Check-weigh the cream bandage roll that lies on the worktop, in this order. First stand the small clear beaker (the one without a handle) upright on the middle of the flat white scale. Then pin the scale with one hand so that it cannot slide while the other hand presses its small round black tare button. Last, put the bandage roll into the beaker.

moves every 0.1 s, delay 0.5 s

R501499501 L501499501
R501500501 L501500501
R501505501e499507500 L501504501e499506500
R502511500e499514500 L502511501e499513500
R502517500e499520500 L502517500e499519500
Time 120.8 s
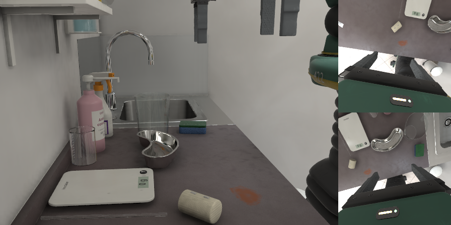C514 R518510488500600500501500600110e593429506 L543504400500600500501500600110e619419415

R501521501e499522500 L501521500e498521500
R501525501e498523499 L501525501e498522499
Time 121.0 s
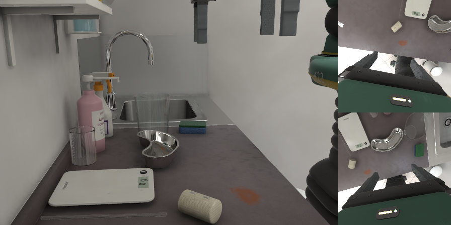C514 R518511488500600500501500600110e593429506 L543505400500600500501500600110e618419415

R501524501e499522499 L501524501e498522499
R501521500e499522500 L501521500e499521500
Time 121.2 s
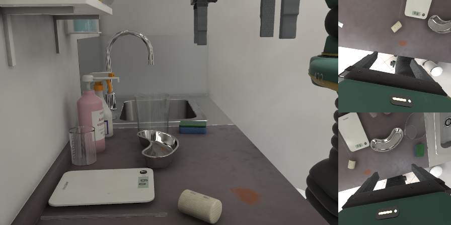C514 R518513488500600500501500600110e593431506 L543507400500600500501500600110e618422415

R501519500e499521500 L501519501e499521500
R502519501e499521500 L502519501e499521500
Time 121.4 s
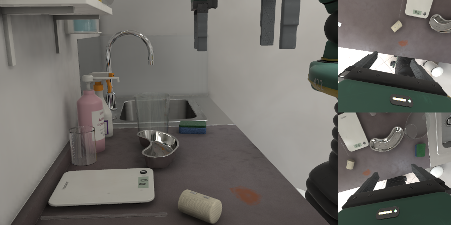C514 R518518488500600500501500600110e593436506 L543512400500600500501500600110e618426415

R502518501e499521500 L502518501e499521500
R501518501e499521500 L501518501e499521500
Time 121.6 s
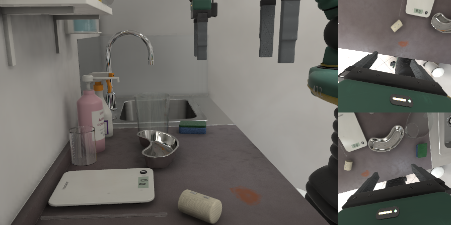C514 R518524488500600500501500600110e593441506 L543518400500600500501500600110e618431415

R501519501e499521500 L501518500e499521500
R501519501e499521500 L501519500e499521500
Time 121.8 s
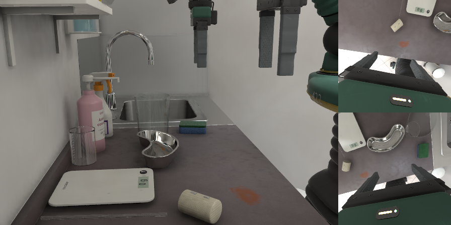C514 R518528488500600500501500600110e593445506 L543522400500600500501500600110e618435415

R501519500e499521500 L501519501e499521500
R501519500e499521500 L501519501e499521500
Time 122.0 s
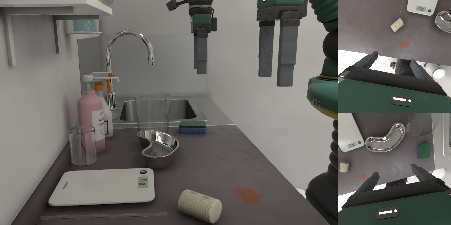C514 R518533488500600500501500600110e593450506 L543527400500600500501500600110e618440415

R501519501e499521500 L501518501e499521500
R501519501e499521500 L501519501e499521500
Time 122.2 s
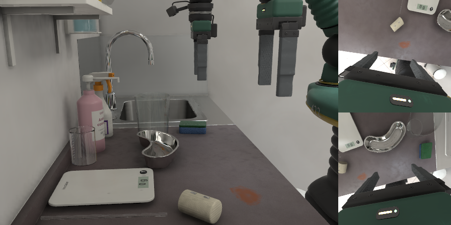C514 R518537488500600500501500600110e593454506 L543531400500600500501500600110e618444415

R501517501e499521500 L501518501e499521500
R501513500e500521500 L501513501e500521500
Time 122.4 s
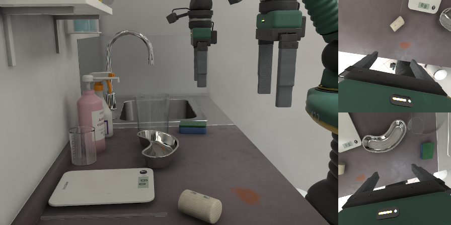C514 R518541488500600500501500600110e593458506 L543536400500600500501500600110e618449415

R501507500e500514500 L501506500e501514500
hold
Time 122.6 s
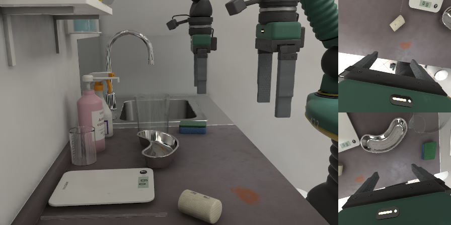C514 R518546488500600500501500600110e593463506 L543540400500600500501500600110e618453415

hold
hold
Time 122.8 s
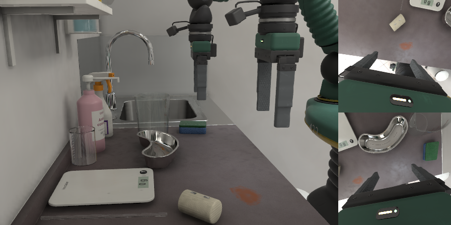C514 R518550488500600500501500600110e593467506 L543544400500600500501500600110e618457415

hold
hold
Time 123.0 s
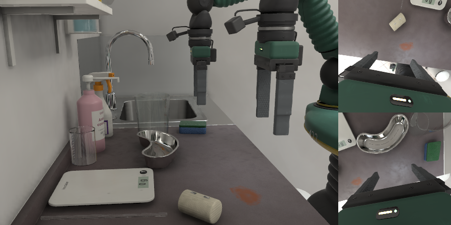C514 R518552488500600500501500600110e593471506 L543546400500600500501500600110e619461415

Re498501505 L501499501
R502499501e496501511
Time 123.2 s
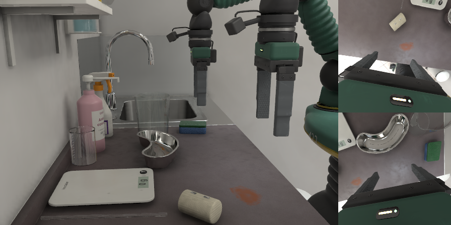C514 R518552488500600500501500600110e593471506 L543546400500600500501500600110e619461415

Re495501514
Re495502515
Re494503515
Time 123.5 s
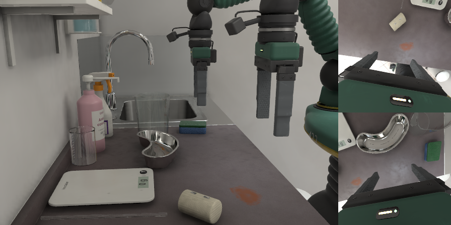C514 R518552488500600500501500600110e593471506 L543546400500600500501500600110e618461415

Re494503515
Re493504515
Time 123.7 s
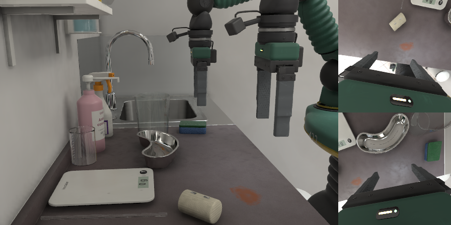C514 R518552488500600500501500600110e593471509 L543546400500600500501500600110e618461415

Re493505516
R496500499500500502488
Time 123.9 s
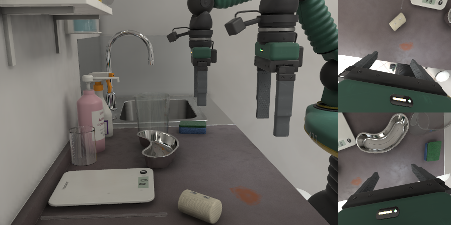C514 R518552488500600500501500600110e592471512 L543546400500600500501500600110e618461415

R487500497500501506500e496503504
R474502493500502512500
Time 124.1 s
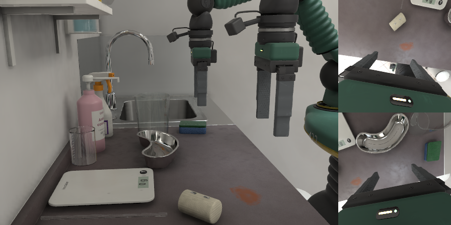C514 R518552488500600500501500600110e591472515 L543546400500600500501500600110e618461415

R459505490500503518500
R447506487501503523500
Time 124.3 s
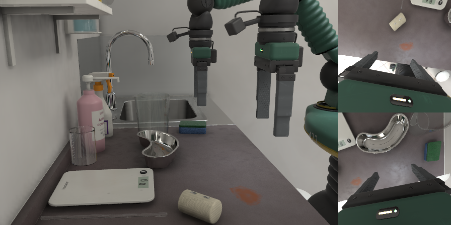C514 R518552488500600500501500600110e589472518 L543546400500600500501500600110e618461415

R437506484501504528500
R433506483502504530500
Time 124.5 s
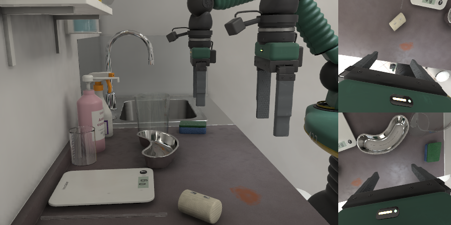C514 R515553487496600500502500600098e589473519 L543546400500600500501500600110e618461415

R433505483502504531500
R433503484503504531500
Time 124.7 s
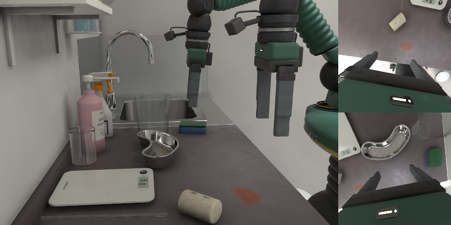C514 R507554485484599501504500600098e587474518 L543546400500600500501500600110e618461415

R434502484503504531500e482524461
R437502484503504530500e481531456
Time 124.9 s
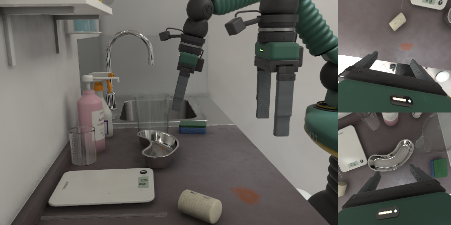C514 R494556482466594503507500600098e585475515 L543546400500600500501500600110e618461415

R443501485504504528500e482537454
R455499486504502523500
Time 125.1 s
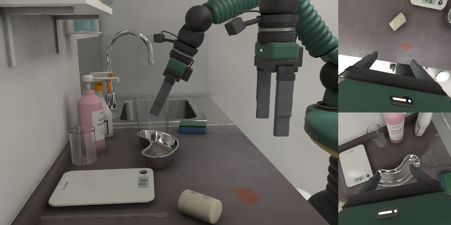C514 R479557479447585506510500599098e582478510 L543546400500600500501500600110e618461415

R469497489503501517500
R482496495502501511500
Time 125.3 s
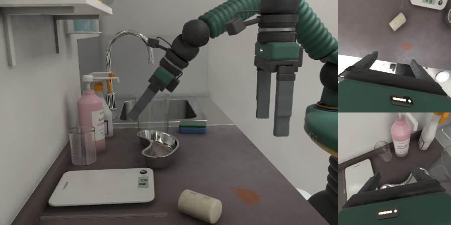C514 R465558476431572510514500599098e578483502 L543546400500600500501500600110e619461415

R493496499
hold
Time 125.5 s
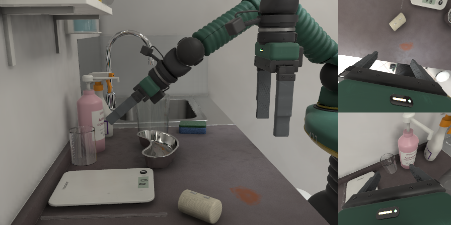C514 R452559473419557514517500598098e574491493 L543546400500600500501500600110e619461415

hold
hold
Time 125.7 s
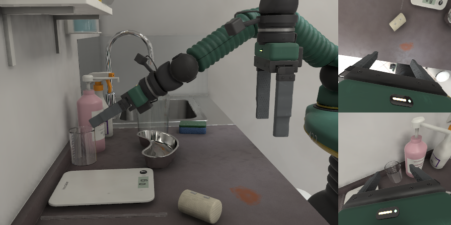C514 R445560470413547516518500598098e571497487 L543546400500600500501500600110e619461415

hold
hold
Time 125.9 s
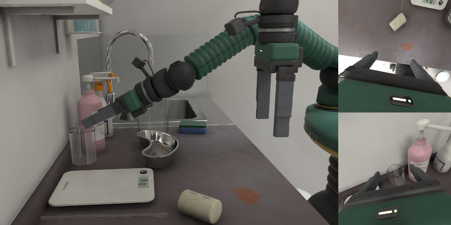C514 R443559469411543517519500598098e571500485 L543546400500600500501500600110e619461415

R502497502
hold
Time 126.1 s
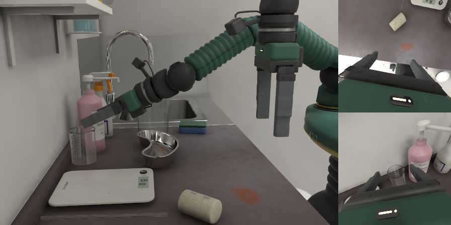C514 R443559469411543517519500598098e571500485 L543546400500600500501500600110e619461415

R502497502
hold
hold
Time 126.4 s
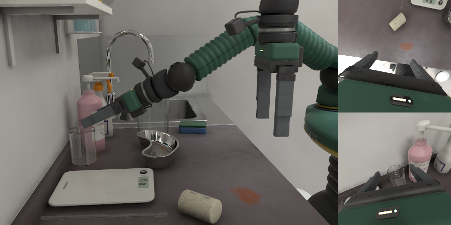C514 R443559469411543517519500598098e571500485 L543546400500600500501500600110e619461415

R496505502500500501484
R491512502
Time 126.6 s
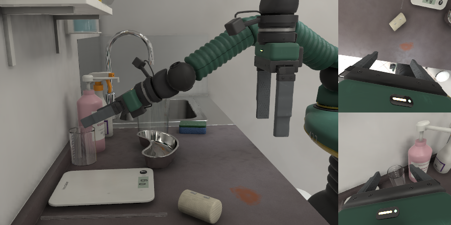C514 R443559469411543517519500598098e571499485 L543546400500600500501500600110e619461415

R486519503
R483521503499499500500
R484521504
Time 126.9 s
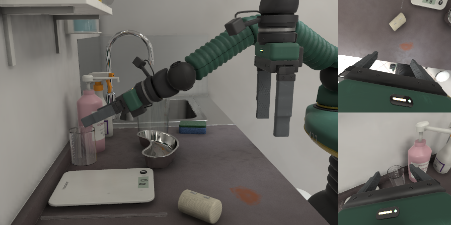C514 R443559470411543517519500598098e571499485 L543546400500600500501500600110e619461415

R486518503
R488515503
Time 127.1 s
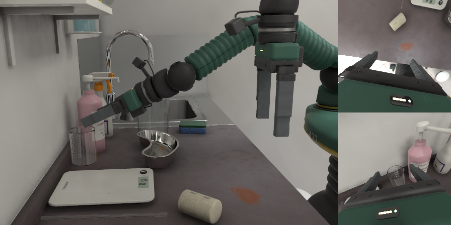C514 R442560470411542517519500598092e569502485 L543546400500600500501500600110e619461415

R490512503500500501479
R495506503
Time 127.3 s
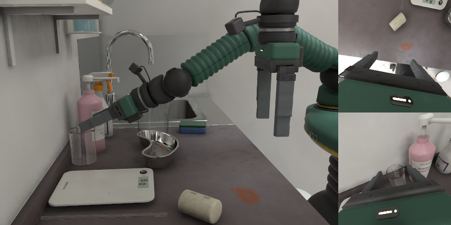C514 R438565470411542517519500598082e566508485 L543546400500600500501500600110e619461415

R499501503
hold
